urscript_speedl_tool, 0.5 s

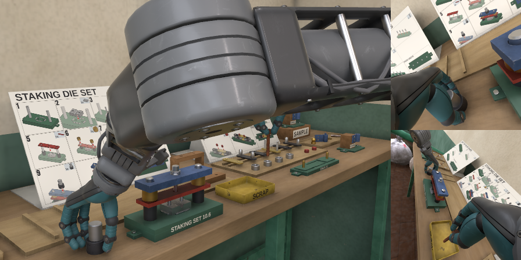R 184 179 971, 1 100 0, -100 1 -6, 5, tips 15 37 124, 21 56 125, 3 59 125, -12 52 122. L -182 336 684, 0 100 0, 86 0 -51, 36, tips 15 -20 124, 21 -71 125, 4 -72 125, -13 -71 122. Base. Camera 354, 0 18 98, 100 0 0

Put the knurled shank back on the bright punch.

speedl(in_tool([0.000, 0.000, 0.000, 0.00, 0.00, 0.00]), a=5) # right
rq_move(255) # right
set_thumb([0.000, 0.000, 0.000]) # right
set_index([0.000, 0.000, 0.000]) # right
set_middle([0.000, 0.000, 0.000]) # right
set_ring([0.000, 0.000, 0.000]) # right
speedl(in_tool([0.000, 0.000, 0.000, 0.00, 0.00, 0.00]), a=5) # left
rq_move(213) # left
set_thumb([-0.001, -0.017, -0.002]) # left
set_index([0.000, 0.003, -0.001]) # left
set_middle([0.000, 0.003, -0.002]) # left
set_ring([0.000, 0.008, 0.000]) # left
set_base([0.000, 0.000, 0.000])
